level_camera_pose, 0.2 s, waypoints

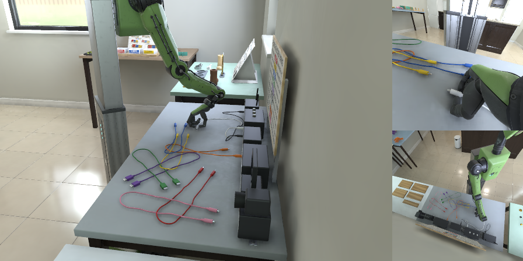R 3 666 1520, -2 91 -41, -99 5 15, 9, tips 17 30 106, 18 65 107, 6 43 74, -10 40 66. Base. Camera 663, 0 41 91, 100 0 0
R501667630498591459401505515009t500500500i500500500m500500500r500500500 B500500500

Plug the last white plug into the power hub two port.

R501667630498591459401505516004t500504500i500496500
